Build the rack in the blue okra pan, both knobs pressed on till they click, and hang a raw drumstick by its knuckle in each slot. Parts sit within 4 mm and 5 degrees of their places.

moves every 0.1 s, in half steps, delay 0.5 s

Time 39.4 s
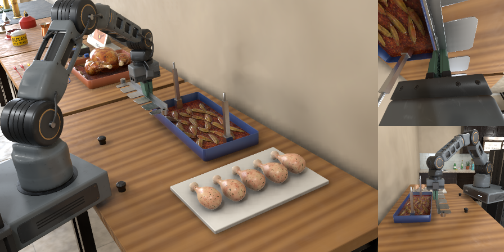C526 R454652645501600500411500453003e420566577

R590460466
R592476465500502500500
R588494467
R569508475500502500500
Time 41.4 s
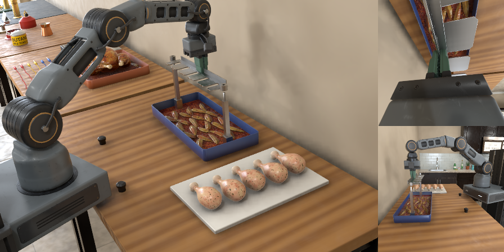C526 R502632627500600499410500457003e441574569

R499498498
hold
hold
R500508500
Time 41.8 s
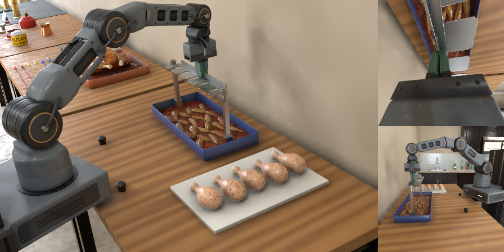C526 R502634627501600499410500457003e441574569

R499518498
R499520498
R499514498
R500508500
hold
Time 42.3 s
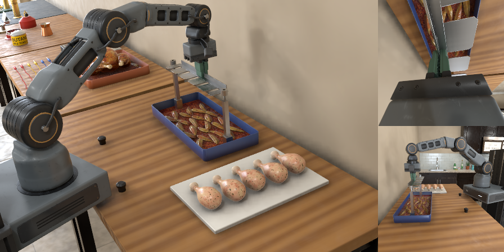C526 R502635627500600499410500457003e441574569

hold
R499498498
R499502498500502500540
R499502498500502500540
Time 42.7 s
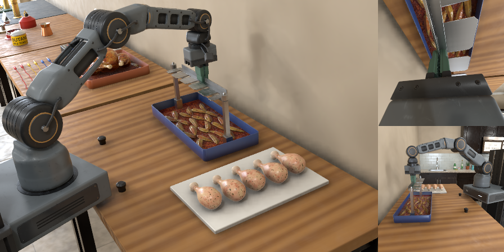C526 R502639627501600499410500457003e441575570

R500502500498500501540
R500502500498500501540
R500500500500500500536
hold
hold
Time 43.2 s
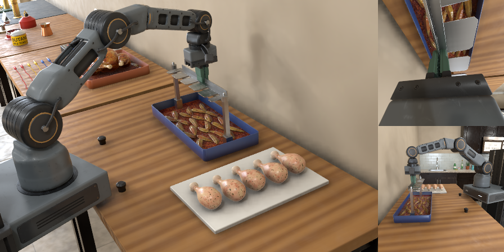C526 R502639627500600500410500457003e441575570

hold
R500496500
R500476500
R494454499499498498500
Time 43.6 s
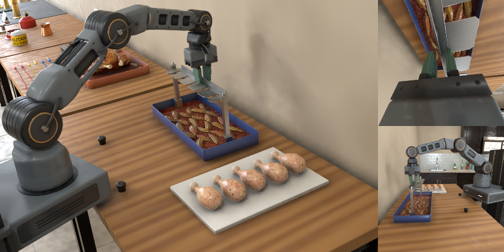C526 R502639627500600499410500457026e441575570

R470450493495488496500
R441462490490478495500
R420490487486472493500
R408516486486468490500
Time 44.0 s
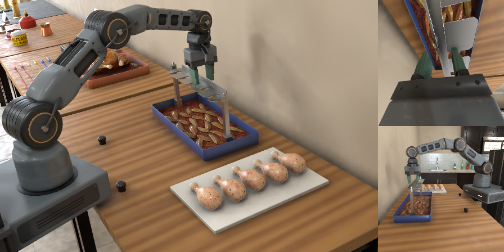C526 R502639627500600499410500457044e441575570

R405532485486468490500
R405536485486470490500
R405542485488470489500
R406544487490470488500
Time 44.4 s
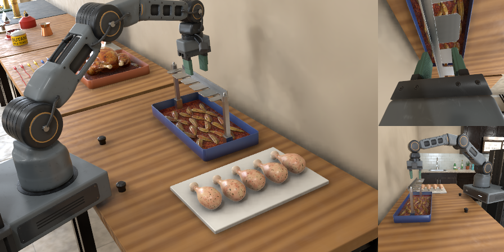C526 R495630626503600496414500450044e436568568

R408544486491470489500
R409544487491470489500
R407546488491472487500
R407546488491472487500
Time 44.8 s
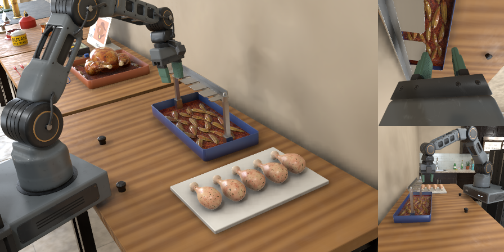C526 R475636623513598487428500431044e423557565

R407546488492470488500
R409544487494470487500
R409544487496472486500
R408544490496472486500
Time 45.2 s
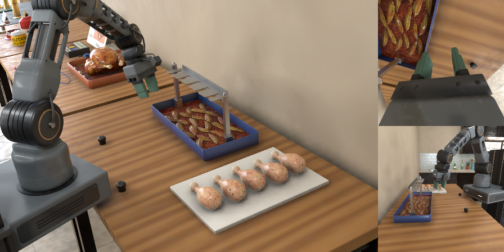C526 R454646620525596484446500416044e412552564

R411542491496472486500
R416536492499474487500
R432528491499482491500
R452520492500490496500
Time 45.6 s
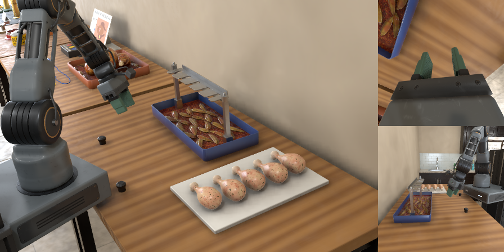C526 R434656617539591486466500406044e402551565

R476510496
hold
R500500500
hold
